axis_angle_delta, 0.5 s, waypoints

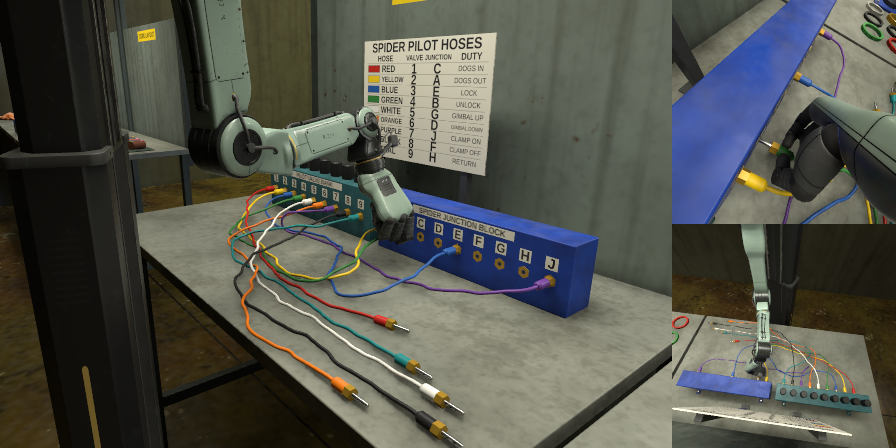R 454 203 52, 4 39 -92, 37 -86 -35, 3, tips 22 40 128, 24 70 130, 8 54 76, -14 52 68. Base. Camera 69 -822 415, 24 93 -29, 97 -25 0

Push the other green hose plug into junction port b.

position: 1.2 0.5 0.0; rotation: -0.10 -0.19 -0.98 0.1; gripper: 0.0; thumb: 0.2 0.6 -0.3; index: 0.1 -0.6 -0.2; middle: 0.0 0.0 0.0; ring: 0.0 0.0 0.0
base: 0.0 0.0 0.0
